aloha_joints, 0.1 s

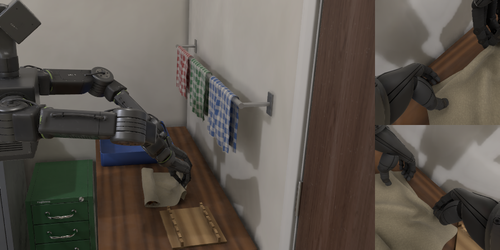R joints 91 20 -121 90 43 -47 98, 586 -30 53, 2 12 -99, 100 5 3, 0, tips 14 44 99, 18 51 106, 3 45 104, -10 40 100, -23 43 92. L joints 85 29 -118 81 48 -32 75, 621 104 25, 1 -13 -99, -98 19 -4, 43, tips 12 -12 104, 18 -67 105, 3 -67 105, -11 -67 102, -23 -68 92. Torso joints 702. Base. Camera 205 -1436 781, 26 91 -33, 96 -27 2
[1.488, 0.514, -2.059, 1.419, 0.846, -0.551, 1.307, 0.53, 0.012, -0.012, 0.104, 0.018, -0.067, 0.105, 0.003, -0.067, 0.105, -0.011, -0.067, 0.102, -0.023, -0.068, 0.092, 1.590, 0.356, -2.110, 1.577, 0.759, -0.819, 1.717, 0.00, 0.014, 0.044, 0.099, 0.018, 0.051, 0.106, 0.003, 0.045, 0.104, -0.010, 0.040, 0.100, -0.023, 0.043, 0.092, 0.702, 0.000, 0.000, 0.000]

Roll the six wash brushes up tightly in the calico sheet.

[1.469, 0.510, -2.054, 1.406, 0.829, -0.545, 1.315, 0.53, 0.012, -0.012, 0.104, 0.018, -0.067, 0.105, 0.003, -0.067, 0.105, -0.010, -0.067, 0.102, -0.023, -0.068, 0.092, 1.590, 0.356, -2.110, 1.577, 0.759, -0.819, 1.717, 0.00, 0.018, 0.067, 0.084, 0.016, 0.026, 0.094, 0.004, 0.038, 0.100, -0.010, 0.040, 0.100, -0.023, 0.044, 0.092, 0.702, 0.000, 0.000, 0.000]
